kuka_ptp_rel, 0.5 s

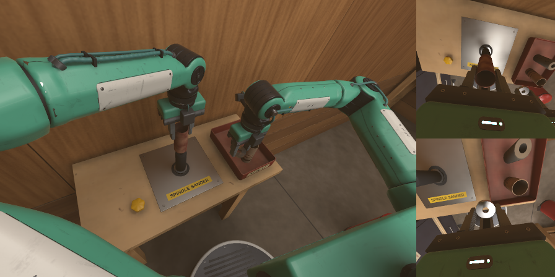R joints 97 15 -83 110 -81 97 -96, 448 31 157, 1 0 -100, 21 -98 0, 45. L joints -42 139 53 113 122 -77 67, 509 212 215, 0 0 -100, 20 -98 0, 42. Torso joints 534. Base. Camera 161 296 638, 57 -28 -77, -29 -95 13

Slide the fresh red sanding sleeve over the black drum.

R: PTP_REL {A1 0.00, A2 0.03, A3 0.01, A4 0.06, A5 0.00, A6 -0.01, A7 0.03}
R: GRIP(35.3)
L: PTP_REL {A1 -1.41, A2 -0.20, A3 -0.46, A4 1.05, A5 -1.67, A6 1.56, A7 0.89}
L: GRIP(39.4)
